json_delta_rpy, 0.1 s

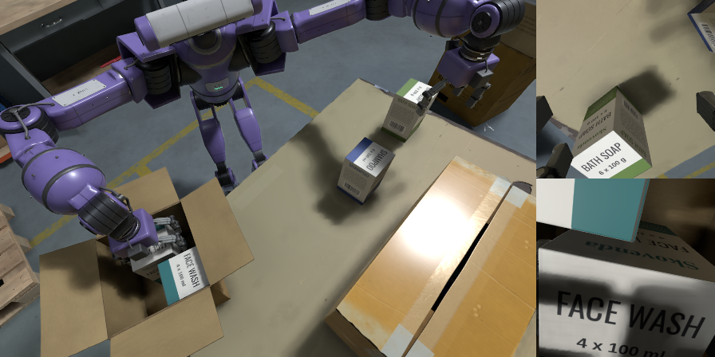R 615 -312 133, 0 0 -100, 13 -99 0, 128. L 540 573 261, 0 0 -100, 0 -100 0, 128. Camera 941 -36 842, -52 10 -85, 32 94 -8

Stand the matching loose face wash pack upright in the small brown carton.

{"right": {"position": {"x": 0.0, "y": 0.1, "z": 5.1}}}
